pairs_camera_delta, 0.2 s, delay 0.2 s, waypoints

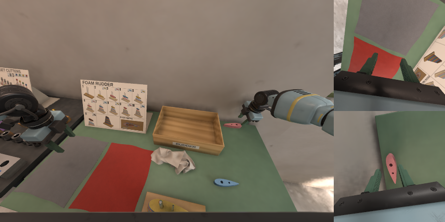R 467 56 691, 1 57 82, -5 82 -57, 45. L -403 123 443, 1 73 69, 0 -69 73, 59. Base. Head 0 43. Camera 587, 0 -73 -68

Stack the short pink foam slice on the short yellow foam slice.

R: position x=-1 y=+5 z=+7 rotation rx=+0.2 ry=+0.0 rz=-0.1 | L: position x=-1 y=+1 z=+0 rotation rx=-0.3 ry=+0.3 rz=+0.0 | base forward=-1 left=+0 turn_left=+0.0 | head pan=+0.0 tilt=-0.2
